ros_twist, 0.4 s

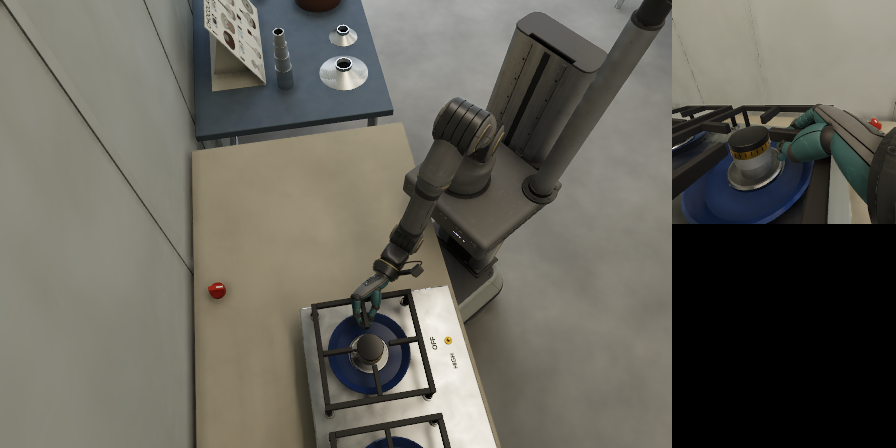R 518 151 141, 51 68 -53, 86 -47 21, 0, tips 12 44 101, 15 48 104, 4 32 100. Base. Camera 765 376 1181, -30 -39 -87, -78 63 -2

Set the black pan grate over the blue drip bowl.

twist: {linear: {x: 0.003, y: 0.000, z: 0.005}, angular: {x: -0.03, y: 0.17, z: 0.01}}
gripper: {position: 0.000}
thumb: {thumb_x: -0.016, thumb_y: -0.061, thumb_z: 0.036}
index: {index_x: -0.004, index_y: 0.047, index_z: 0.021}
middle: {middle_x: 0.000, middle_y: -0.002, middle_z: -0.005}
cmd_vel: {linear: {x: 0.000, y: 0.000}, angular: {z: 0.000}}
